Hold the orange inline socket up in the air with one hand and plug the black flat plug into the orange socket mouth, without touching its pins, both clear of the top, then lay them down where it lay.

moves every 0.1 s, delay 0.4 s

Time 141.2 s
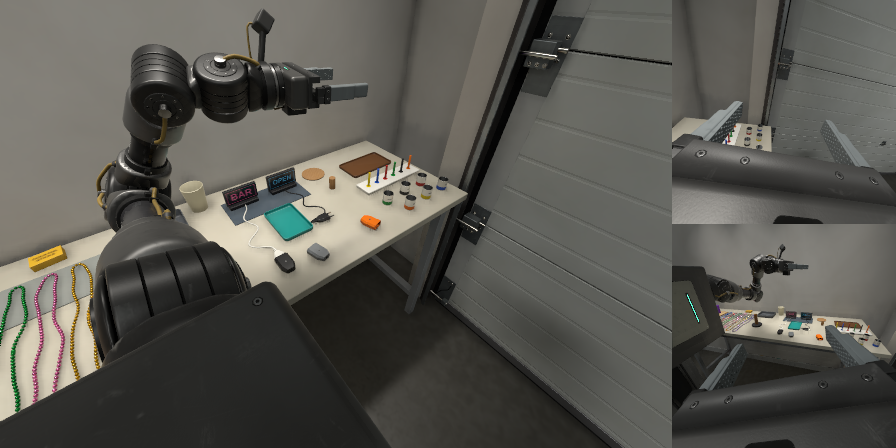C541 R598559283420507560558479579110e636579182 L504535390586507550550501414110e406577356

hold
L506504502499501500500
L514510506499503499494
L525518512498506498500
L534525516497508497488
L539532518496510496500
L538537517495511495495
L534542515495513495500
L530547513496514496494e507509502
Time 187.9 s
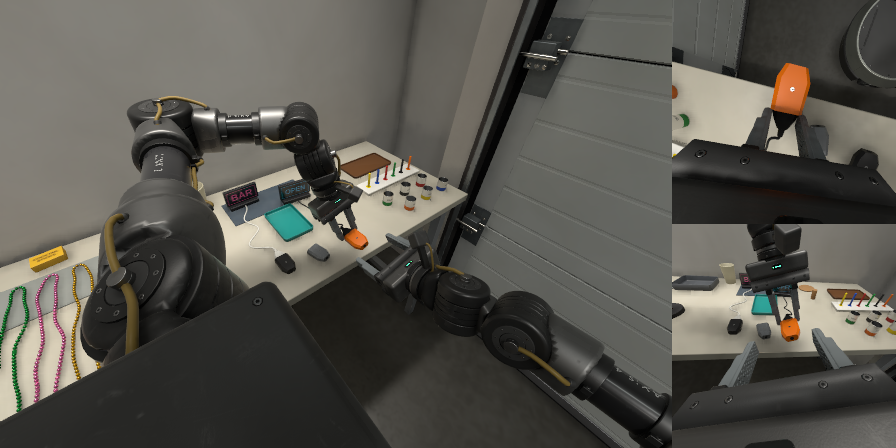C541 R520608354450531581577472558076e601584253 L507624384534594496425524438034e426550371

L513517547496489509500
L511517537497491507500
L508519526498494505500
L504519513
L501517504500499501500
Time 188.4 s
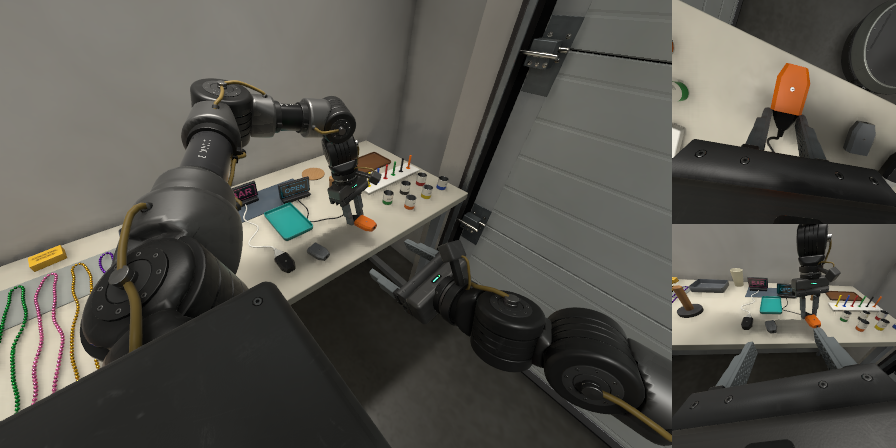C541 R525599340450531581576472558080e611579245 L513631407521598492436507423034e451546379

L499510500
hold
hold
hold
L500501499500500500512
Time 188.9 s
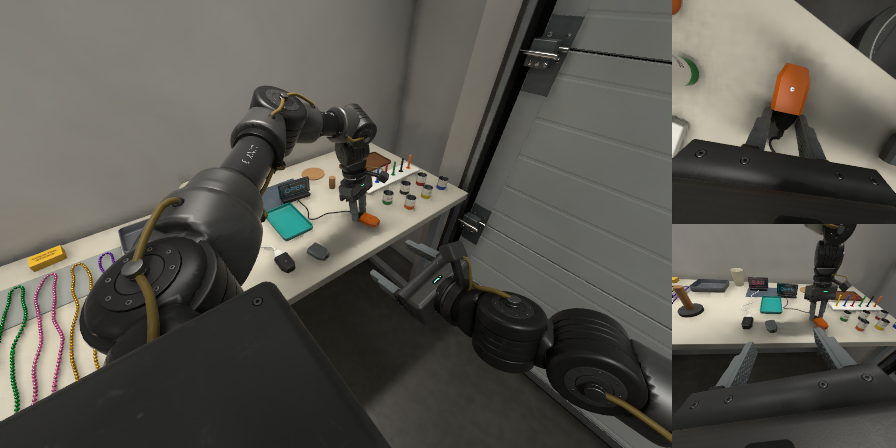C541 R525599340450531581576472558080e611579245 L517641419514599490443499418034e470551380

hold
hold
L500500500
L500498500
L499490501
L498479501
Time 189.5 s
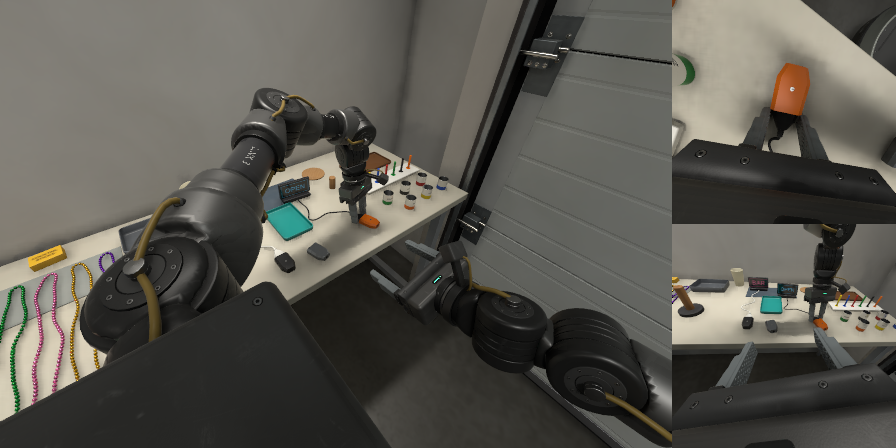C541 R525599340450531581576472559080e611579245 L517641419514599490443500417045e470551380

L495465503500499499500
L490455504500497498500
L481461508500492496500
L470475511500486494500
L464487514499483492500
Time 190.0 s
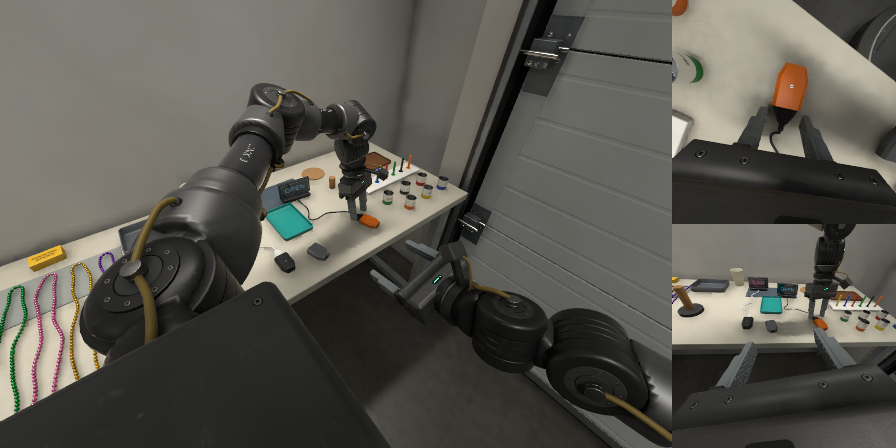C541 R525599340450531580576472559080e611579245 L516636419514599490444500417046e469549380

L463492515499482491497
L464494514499482490500
L465494513500482491500
L465493514500482491500
L465493514500482491500
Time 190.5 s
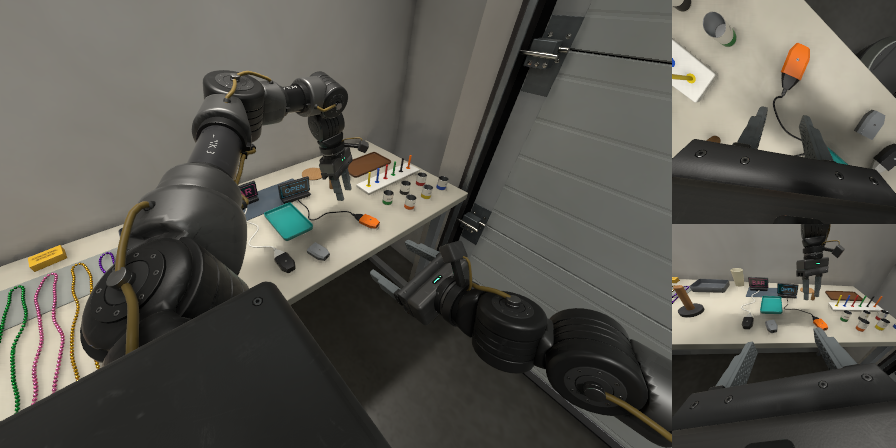C541 R525599340450531580576472559080e611579245 L503622425526596494462505408046e453543379

L464494515499481490500
L464493514499482490500
L464493514500482491500
L464493515500482491497
L463493515500482491500
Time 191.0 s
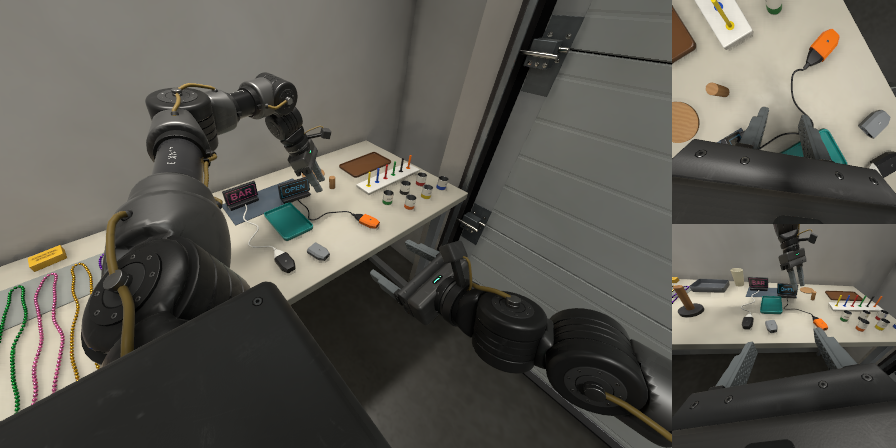C541 R525599340450531580576472559080e611579245 L485618432541591505494508400043e431548374

L463494515500482491500
L471499514500482491500
L483506513499483492500
L494511509499487494500
L502513506500491495500
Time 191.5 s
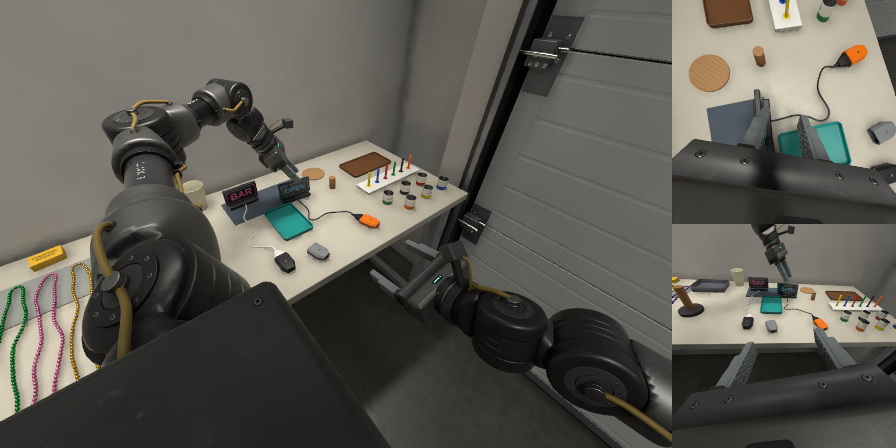C541 R525599340450531580576472559080e611579245 L466615439552583519527505404040e416554366

L504509503501494497500
L503504501
hold
L500500500
hold
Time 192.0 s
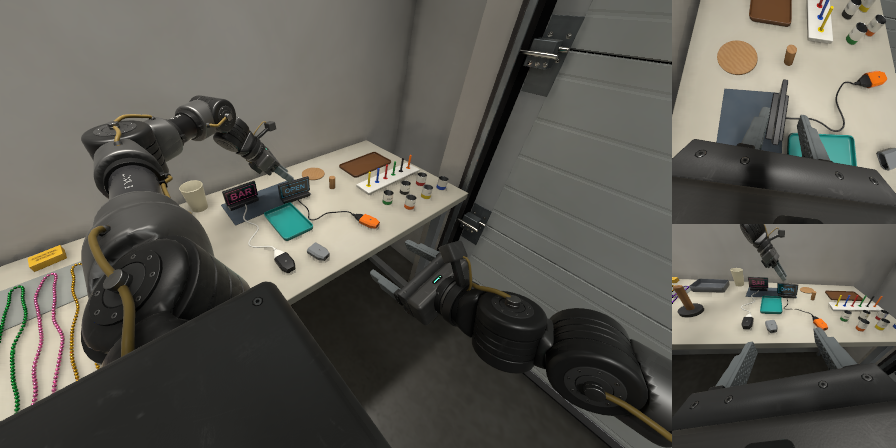C541 R525599340450531580576472559080e611579245 L460619444556577531549500413040e408558361

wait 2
L504509504500500500495
L508518508500500500488
L510522508
L509519506
L506511503
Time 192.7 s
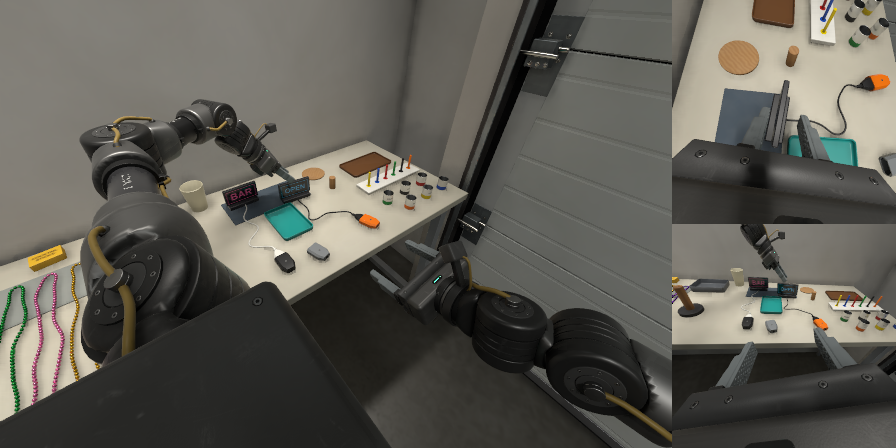C541 R525599340450531580576472559080e611579245 L461620444556576533550500414040e408558361

hold
L500500500500499500500
L499500500500499500480
L500500500
hold
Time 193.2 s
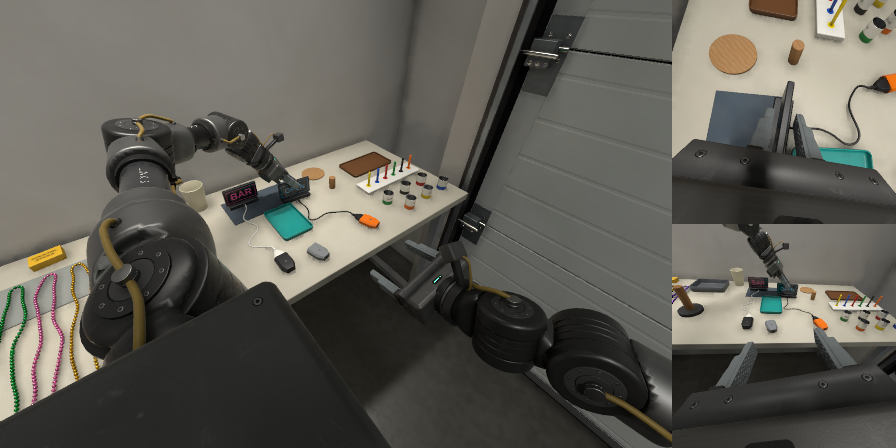C541 R525599339450531580576472559080e611579245 L464628448556577532550500414028e413557364

hold
hold
hold
L500499499500500500497
hold
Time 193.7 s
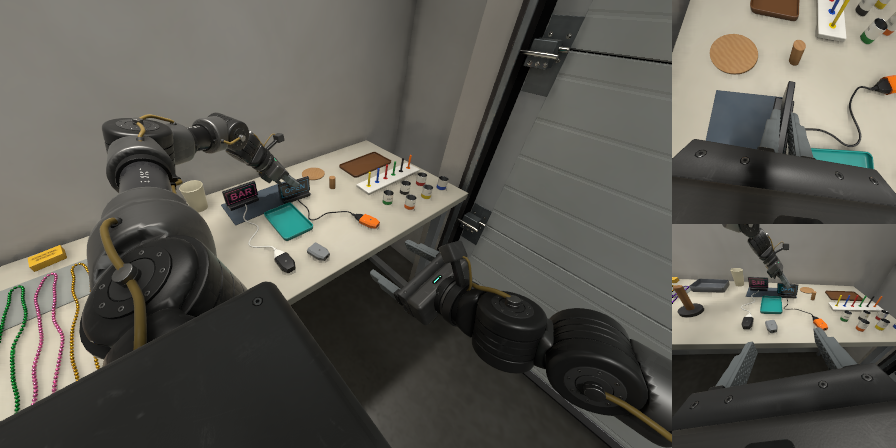C541 R525599340450531580576472559080e611579245 L465629448555576533551500414010e413557364

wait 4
L500498499
hold
hold
hold
L495492505
L489486511500498500500
L483487518500495500500
L479493522500493500500
L478500523500492500500
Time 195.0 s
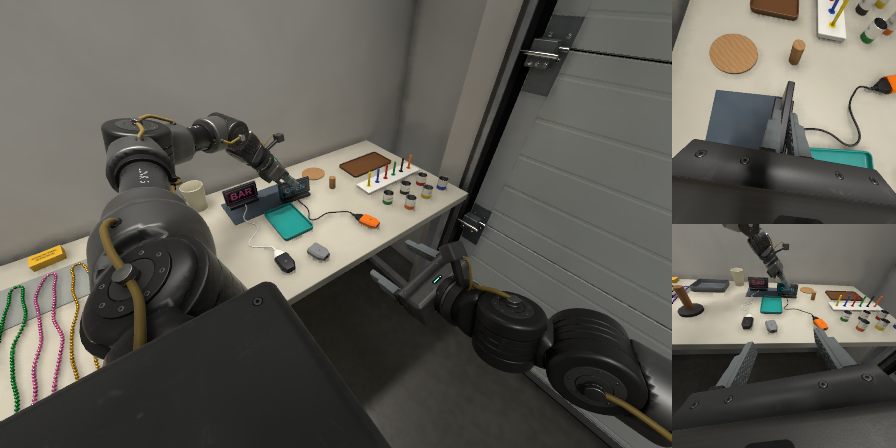C541 R525599339450531580576472559080e611579245 L464628448555577533551500414010e413557364

L481504520501494500500
L486507513501496500500
R500499499 L492508507
L497505503
hold
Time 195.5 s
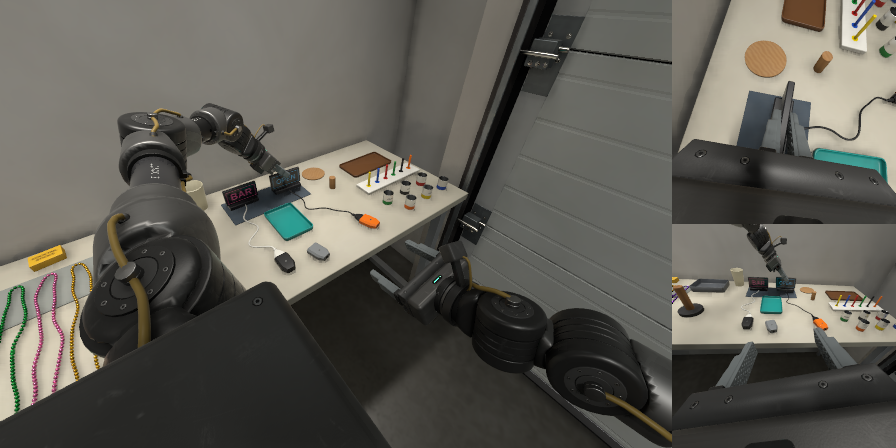C541 R525599339450531580576472559080e611579245 L455625458552577538559499419010e418556367

hold
hold
L499499499
L500500499500500500524
L500500499
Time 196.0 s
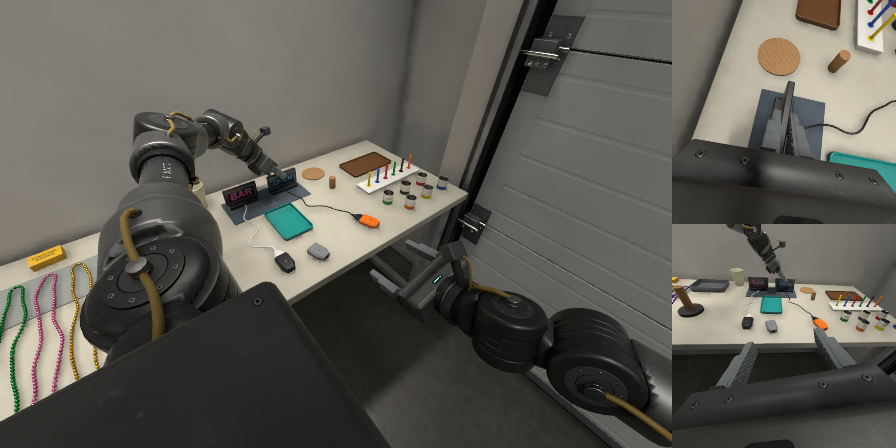C541 R525599339450531580576472559080e611579245 L452628461551576539561500421010e421557369

hold
hold
L499499499500500500505
L496491497
L492480494500500500510
L489468490
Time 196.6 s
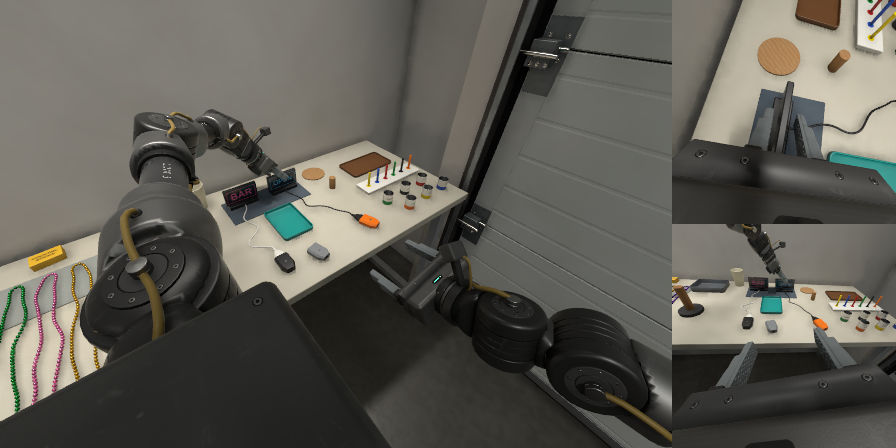C541 R525599340450531580576472559080e611579245 L452628461551576539561500421034e421557369

L489462484500500500514
L501463473
L513468464499500500512
L520473462
L522478464500501500505
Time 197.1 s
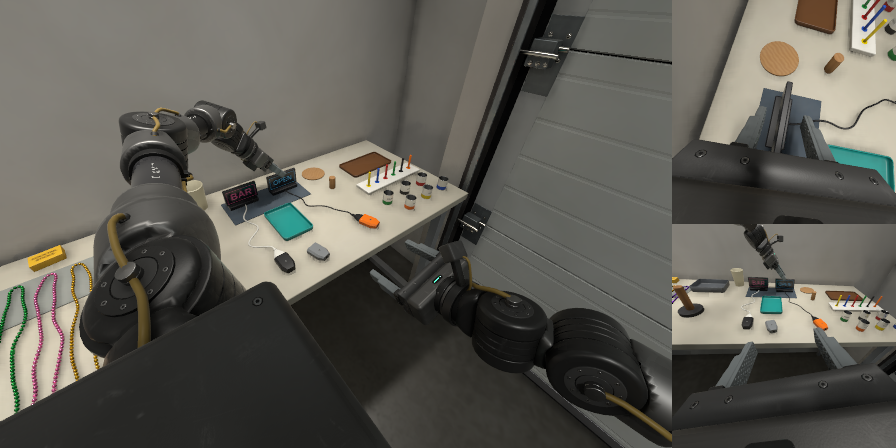C541 R525599340450531580576472559080e611579245 L449621459551576540561500421049e417556367

L519485472
L514489480
L507494489499500500500
L503498496
hold
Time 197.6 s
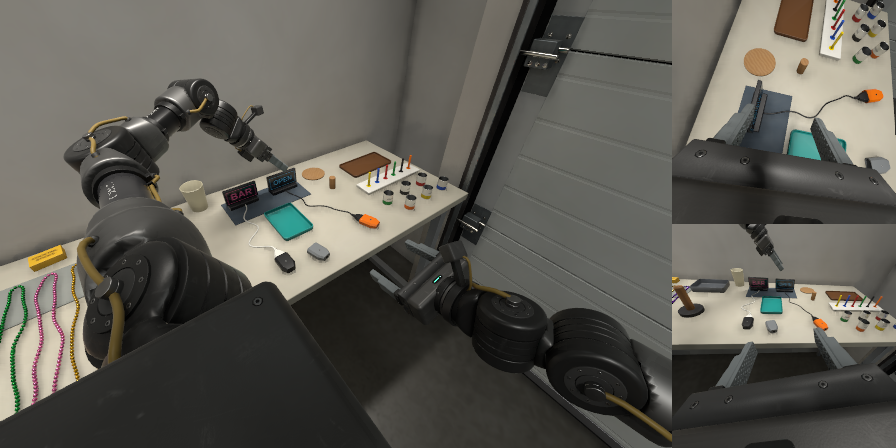C541 R525599340450531580576472559080e611579245 L455606443551576540561500421080e403560357

hold
hold
hold
hold
hold
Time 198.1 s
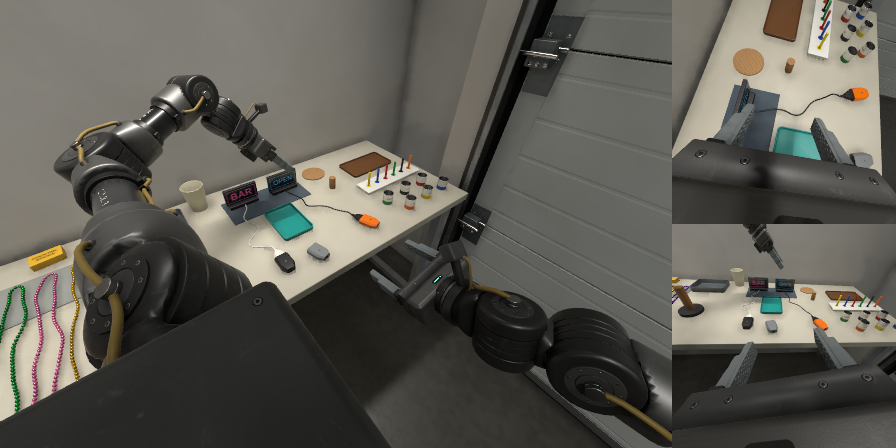C541 R525599340450531580576472559080e611579245 L458603437551577539561500421080e401561355

L501500500
hold
hold
L500500499
hold
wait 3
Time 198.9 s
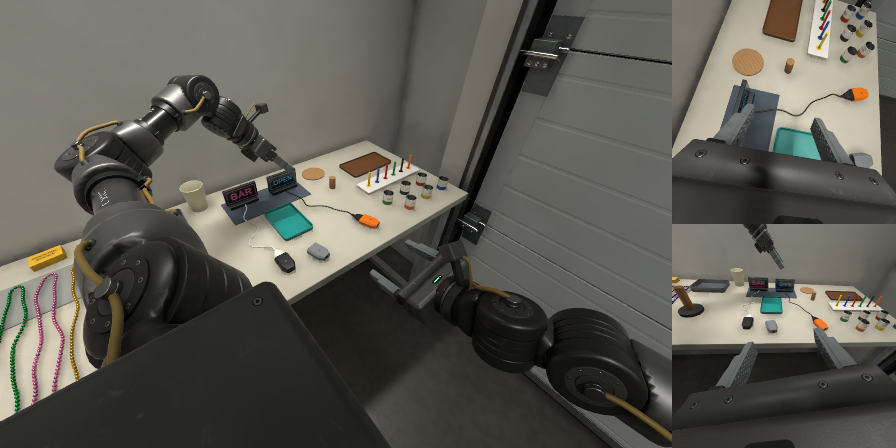C541 R525599340450531580576472559080e611579245 L459603437551577539561500421080e401561355

hold
hold
hold
hold
hold
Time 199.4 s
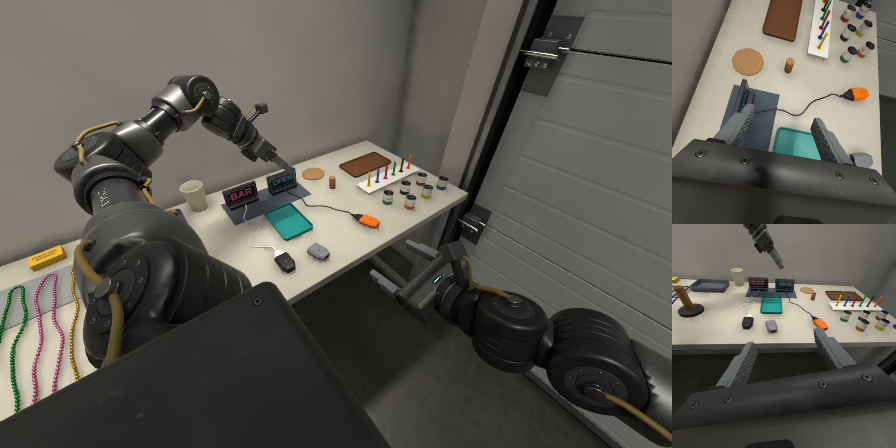C541 R525599340450531580576472559080e611579245 L459603437551577539561500421080e401561355

done
